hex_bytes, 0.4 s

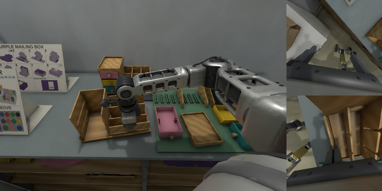R -56 434 297, 0 100 0, -16 0 99, 4. L -473 184 62, 0 100 0, 87 0 50, 110. Base. Head -30 41. Camera 1342, 0 66 75, 100 0 0

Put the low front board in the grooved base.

84480B8C3800800800FFA800800800800800800000800800800800800
